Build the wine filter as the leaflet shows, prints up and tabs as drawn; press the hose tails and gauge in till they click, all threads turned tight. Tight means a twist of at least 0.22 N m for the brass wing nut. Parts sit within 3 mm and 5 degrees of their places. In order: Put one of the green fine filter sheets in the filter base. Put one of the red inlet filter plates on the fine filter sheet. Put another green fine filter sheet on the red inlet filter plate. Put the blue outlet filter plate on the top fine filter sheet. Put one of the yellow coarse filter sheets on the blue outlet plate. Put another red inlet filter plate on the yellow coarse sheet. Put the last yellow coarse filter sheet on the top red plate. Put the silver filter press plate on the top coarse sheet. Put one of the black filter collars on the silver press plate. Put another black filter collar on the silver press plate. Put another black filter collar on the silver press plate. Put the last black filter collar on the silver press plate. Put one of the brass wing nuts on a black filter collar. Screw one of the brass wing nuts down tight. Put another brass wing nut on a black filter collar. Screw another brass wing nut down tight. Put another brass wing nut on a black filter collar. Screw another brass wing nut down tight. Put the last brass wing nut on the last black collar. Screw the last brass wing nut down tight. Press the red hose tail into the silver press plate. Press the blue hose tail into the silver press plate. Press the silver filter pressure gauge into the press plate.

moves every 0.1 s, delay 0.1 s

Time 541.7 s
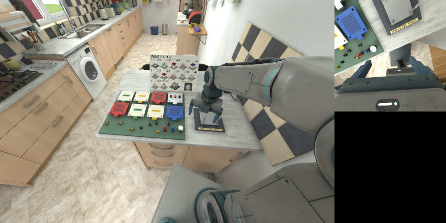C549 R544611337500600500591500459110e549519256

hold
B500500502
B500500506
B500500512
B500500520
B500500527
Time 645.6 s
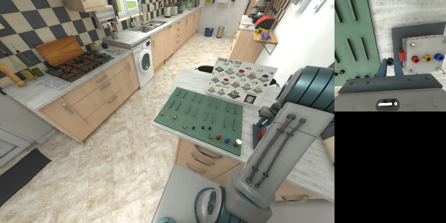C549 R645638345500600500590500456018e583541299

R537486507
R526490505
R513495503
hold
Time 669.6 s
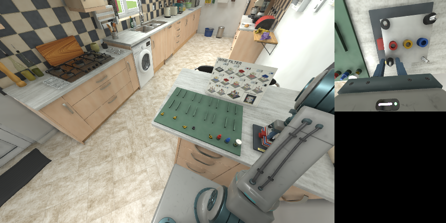C549 R648644325500600499590500456029e584536291

R494472501
R486476504
R472484509
R459492512500500500503
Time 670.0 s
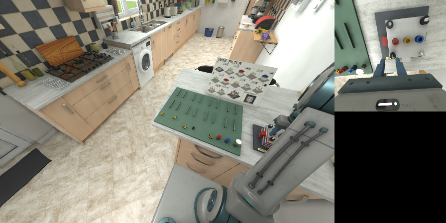C549 R643634326500600499590500456029e578532287

R449501514
R446506515
R446509516
R446509516
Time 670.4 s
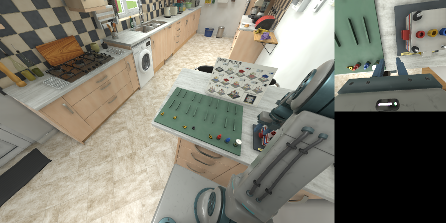C549 R622636332501600499590499456032e568527284

R445509516
R445509515
R446510515
R446510515
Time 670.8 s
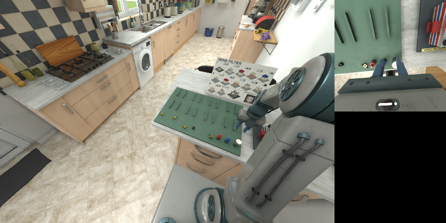C549 R600639338500600499590499456032e560526283

R446510516
R445509516
R445510516
R446510516e480502508
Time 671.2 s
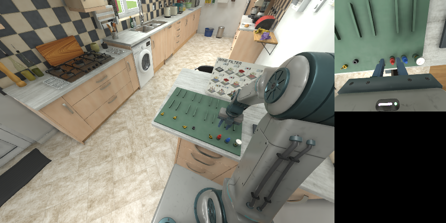C549 R578643345500600499590499456032e553526285

R446510516501500500500e479504509
R446509516e479504509
R447509515
R452508514
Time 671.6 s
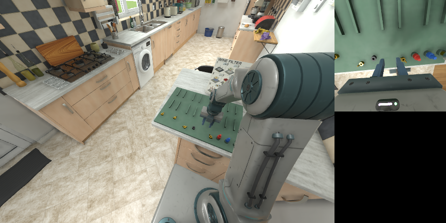C549 R557647351501600500590499456032e545528289

R461507511
R472505507
R486502504
hold
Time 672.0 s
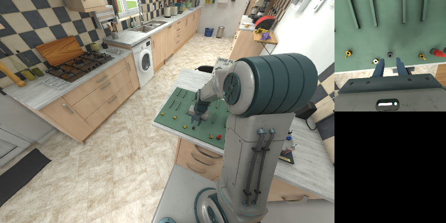C549 R544649354501600500590499456032e540529292

R500500500
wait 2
R501509499
R502519498
R503526498
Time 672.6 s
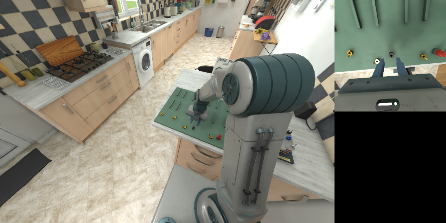C549 R544652354500600500590500456032e540531294

R503526499
R502522499
R501516500
R500508500
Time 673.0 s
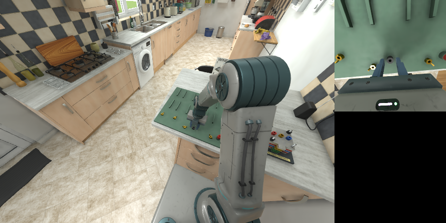C549 R545661354500600500590500456032e540534300

hold
hold
R500500500500501500474
hold
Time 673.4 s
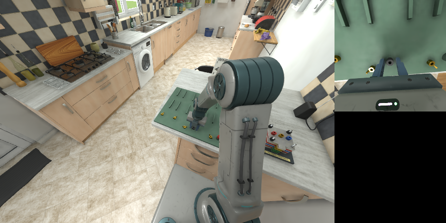C549 R545663354500600500590500456032e540534300

hold
hold
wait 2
R500489500
R502479500
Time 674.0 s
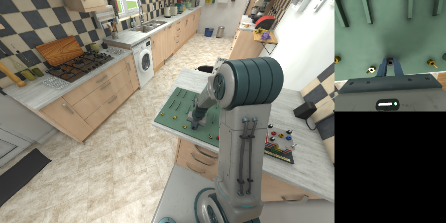C549 R545662353500600500589500455018e540534299

R511473497
R522475493
R537480489
R548484485
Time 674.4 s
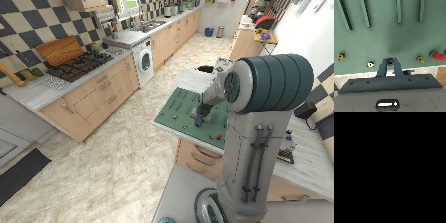C549 R553652351500600500589500455018e544529292

R555488484
R556489483
R555490483500500500500
R555489484
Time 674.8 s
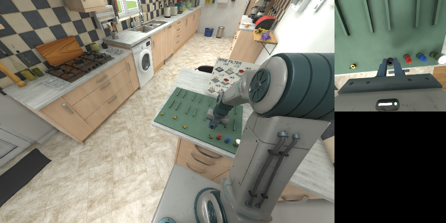C549 R575647345500600500589500455018e553526287

R555490484
R556490484
R555490483
R555490483
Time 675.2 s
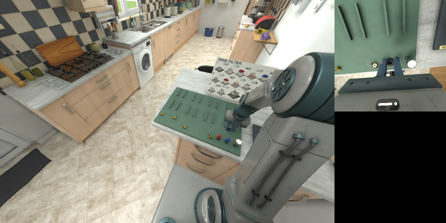C549 R597643338500600500589500455018e560526284

R555490484
R556490484e517504503
R555490484e518506505
R555490484
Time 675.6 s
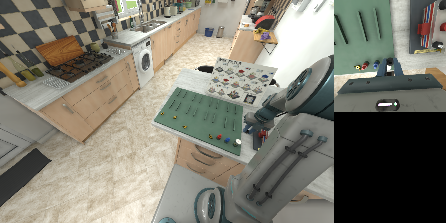C549 R620639332500600500589500455018e568528285

R555490483
R555490483
R555490484
R555490484
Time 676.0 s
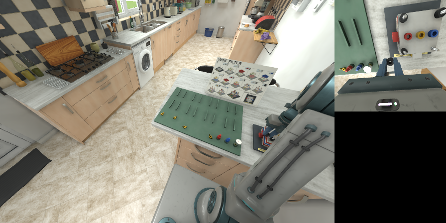C549 R642635325500600500589500455018e578531286

R556490484
R554491484
R548493486
R538497489
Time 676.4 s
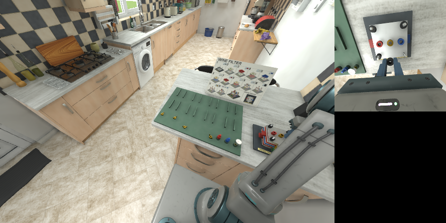C549 R663631319500600500589500455018e589537288

R524503493
R511509497
R503508499
hold
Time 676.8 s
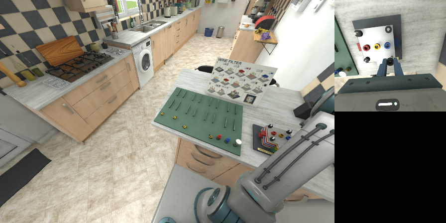C549 R670633317500600500589500455018e594540288

hold
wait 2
R500501499
R500502497
R500503496
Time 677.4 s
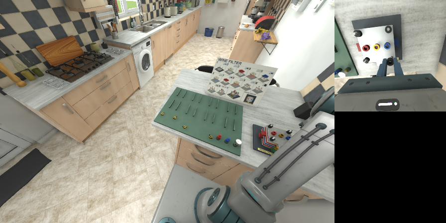C549 R670634317500600500589500455018e594540288

R500504495
R500504495
R500504495
R500505497499499500500
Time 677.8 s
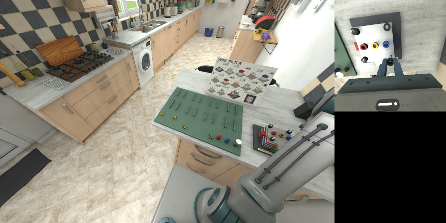C549 R670635315500600500589500455018e595540288

R500506499
R500506500
R500506500
R500506499
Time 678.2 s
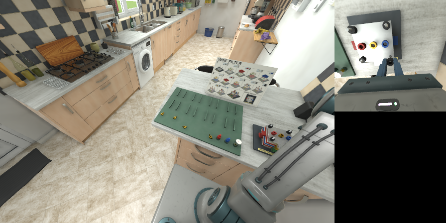C549 R670637314500600499590500456018e595540288

R500506500
R500506500
R500506500
R500506500
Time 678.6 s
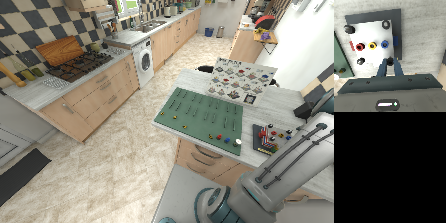C549 R670640315500600499590500456018e596541289

R500506500
R500506500
R500506499
R500506500
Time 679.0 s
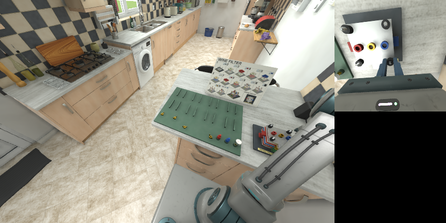C549 R670642315500600499590500456018e597542289

R500506500
R500505500
hold
hold
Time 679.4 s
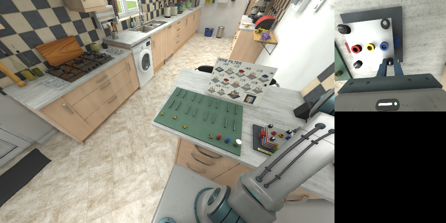C549 R670645314500600499590500456018e598543290

hold
R500500500500500500512
hold
hold
hold
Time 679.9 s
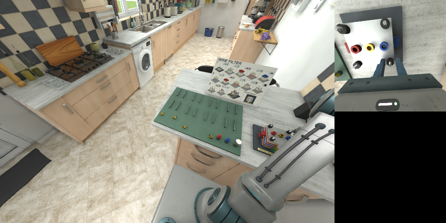C549 R670645314500600499590500456030e598543290

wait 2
R499489500
R498478500
R494472501500499500500e486489496
R486475503500497500500
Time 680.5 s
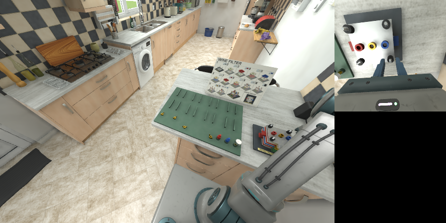C549 R669638314500600499590499456030e595540288

R470483508500493500500
R456491510500490500500
R447499512500488500500
R445504513500488500500
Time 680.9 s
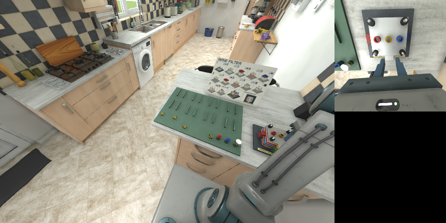C549 R654633318501600500594499467030e584533285

R444508513500488501500
R443508512500488501500
R443508512500487501500
R444508513500487500500
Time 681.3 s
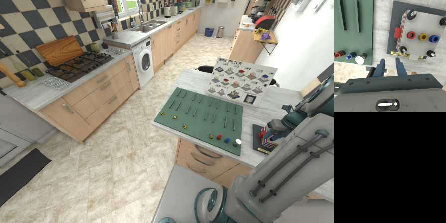C549 R631637323500600500599500484030e573527281

R444508513500488500500
R444508513500488501500
R444508513500488501500
R444508513500488501500
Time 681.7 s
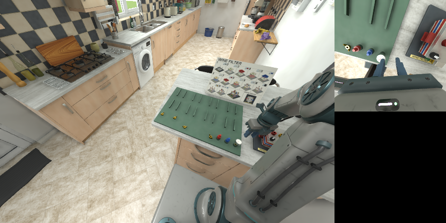C549 R608640328500600500600500501030e565524278

R444508513500488500500
R444508513500487500500
R444508512500487501500
R445508512500488501500
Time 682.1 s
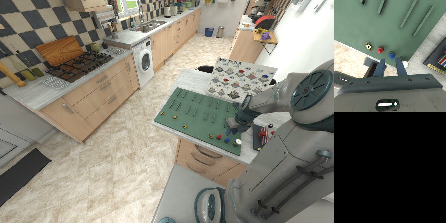C549 R586643333500600500598500519030e559523277

R451509511500490501500
R460510509500491500500
R475512506501494500500
R488512502500496500500
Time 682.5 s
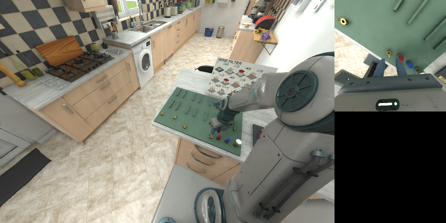C549 R569647337501600500595499531030e555524279

R497509501
hold
hold
hold
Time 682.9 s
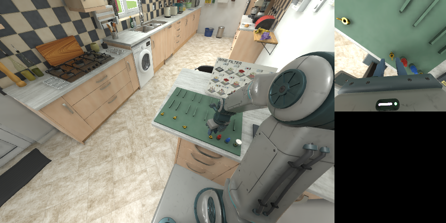C549 R568650337500600500595500532030e555524282

R502509499501499501500
R504519499
R504526499500498500500
R503526500
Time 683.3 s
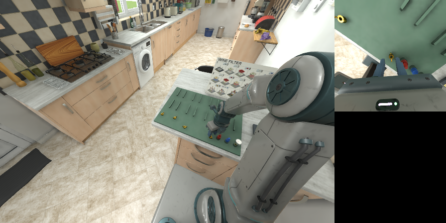C549 R569656337500600500594500534030e556527286

R501522500
R501516499
R500508500
hold
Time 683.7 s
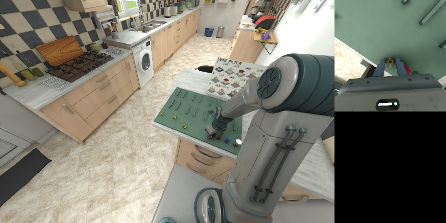C549 R570663337500600500594500534030e558529292

R500500500
R500500500500500500477
hold
R500500500
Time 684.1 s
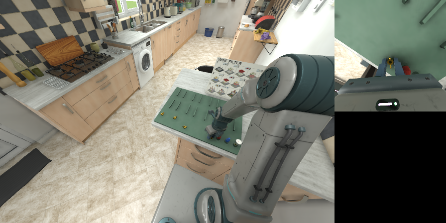C549 R570663337500600500594500534016e558529292

Re496500501
hold
hold
hold
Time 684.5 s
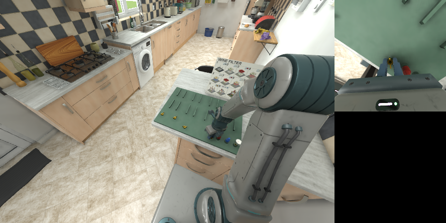C549 R570663337500600500594500534016e557530292

hold
R500488500
R501476500
R505465501500501500500
R513464501500503500500
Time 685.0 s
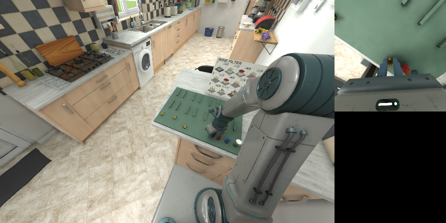C549 R570657337500600500594500535016e556526286

R529468504500506500500
R544474506500508500500
R554481508500510500500
R558486508500510500500
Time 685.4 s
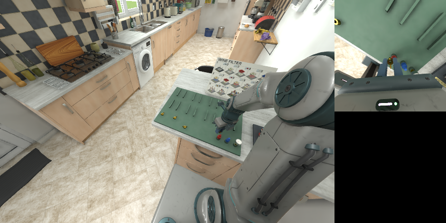C549 R583644339500600500596500526016e559525281

R559490508500510500500
R559492507500510500500
R559493508500510500500
R559492508500510500500
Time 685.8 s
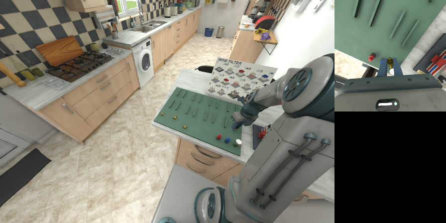C549 R606640342499600500599501512016e568528286

R559492508500510499500
R559492507500510499500
R559492507500510499500
R559492508500510500500
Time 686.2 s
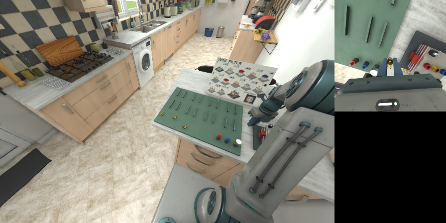C549 R630637345500600500600500498016e578534293

R558493508500510500500
R554494507500509500500
R543495505501507499500
R531496504501505499500
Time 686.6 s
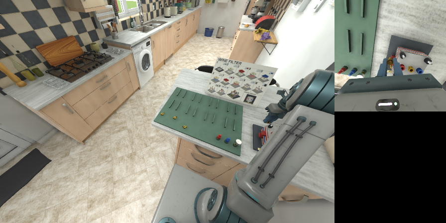C549 R653634348499600500599501485016e590543298

R516497502
R506499501500501500500
hold
hold
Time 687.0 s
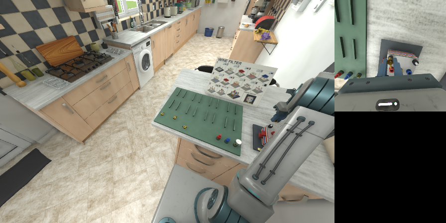C549 R659633349500600500598500482016e592546299

hold
R500500499
R500502498
R499503496
R499504495
